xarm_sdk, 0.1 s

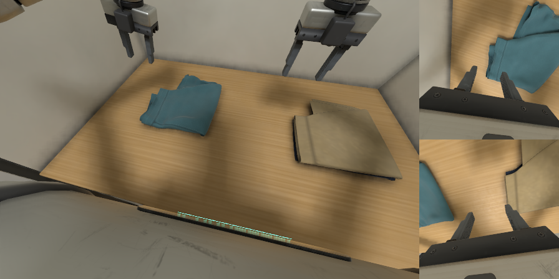R 475 -146 213, 0 1 -100, -3 -100 -1, 69. L 502 309 195, -1 19 -98, 1 -98 -19, 53. Base. Head 12 57. Camera 108 14 413, 53 11 -84, 20 -98 0
right.set_servo_cartesian([474.7, -145.8, 212.9, -179.5, 0.2, -1.8])
right.set_gripper_position(534)
left.set_servo_cartesian([502.3, 308.6, 194.7, -168.8, 0.3, 0.8])
left.set_gripper_position(407)
base.move(0.0, 0.0, 0.0)
head.move(11.6, 57.2)

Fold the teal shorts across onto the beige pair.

right.set_servo_cartesian([481.7, -100.7, 203.9, -178.0, 0.0, -1.7])
left.set_servo_cartesian([504.6, 307.2, 202.7, -169.3, 0.2, 0.8])
left.set_gripper_position(438)
